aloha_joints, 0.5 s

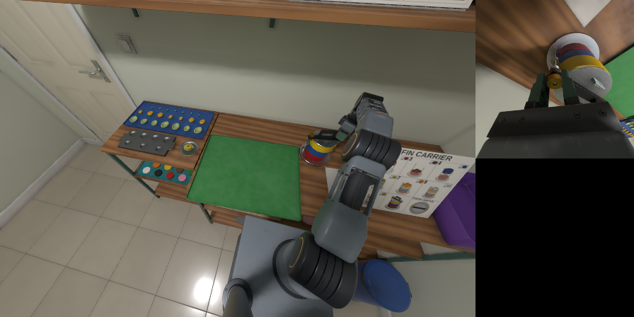R joints 17 61 45 0 73 107, 658 -181 162, 0 0 -100, -83 55 0, 24. Torso joints 547. Base. Head 14 55. Camera 9 184 744, 55 14 -82, 25 -97 0
[0.294, 1.070, 0.788, 0.000, 1.281, 1.863, 0.26, 0.547, 0.000, 0.000, 0.000, 0.253, 0.968]

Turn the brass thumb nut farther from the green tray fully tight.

[0.295, 1.075, 0.781, 0.000, 1.281, 1.870, 0.42, 0.547, 0.000, 0.000, 0.000, 0.252, 0.968]
